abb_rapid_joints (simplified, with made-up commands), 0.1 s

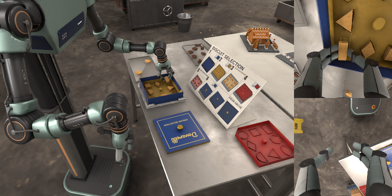R joints -1 27 113 29 -110 -79, 402 -340 185, 0 0 -100, 0 100 0, 50, tips 0 -34 145, 12 33 146, -12 33 146. L joints 6 12 83 4 -79 25, 487 352 53, 17 14 -97, -88 -41 -21, 18, tips 0 17 145, 12 -18 147, -12 -18 146. Torso joints 936. Base. Camera 584 -742 822, -16 74 -65, 98 18 -4
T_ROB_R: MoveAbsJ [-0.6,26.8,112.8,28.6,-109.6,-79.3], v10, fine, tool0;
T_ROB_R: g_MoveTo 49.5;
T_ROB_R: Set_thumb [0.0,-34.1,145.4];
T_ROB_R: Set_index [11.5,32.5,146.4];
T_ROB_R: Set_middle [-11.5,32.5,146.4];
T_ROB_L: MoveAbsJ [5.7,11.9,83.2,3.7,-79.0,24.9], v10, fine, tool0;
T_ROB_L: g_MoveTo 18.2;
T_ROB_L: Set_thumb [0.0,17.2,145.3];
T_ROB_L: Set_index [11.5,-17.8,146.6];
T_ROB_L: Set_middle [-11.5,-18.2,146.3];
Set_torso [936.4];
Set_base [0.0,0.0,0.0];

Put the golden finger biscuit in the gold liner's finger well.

T_ROB_R: MoveAbsJ [-0.6,26.9,112.7,28.6,-109.6,-79.3], v10, fine, tool0;
T_ROB_R: g_MoveTo 49.4;
T_ROB_R: Set_thumb [0.0,-33.8,145.1];
T_ROB_R: Set_index [11.5,32.8,146.4];
T_ROB_R: Set_middle [-11.5,32.8,146.4];
T_ROB_L: MoveAbsJ [6.1,10.8,81.2,1.0,-78.0,25.1], v150, fine, tool0;
T_ROB_L: g_MoveTo 3.7;
T_ROB_L: Set_thumb [0.0,11.9,143.0];
T_ROB_L: Set_index [11.5,-13.5,145.3];
T_ROB_L: Set_middle [-11.5,-14.7,145.2];
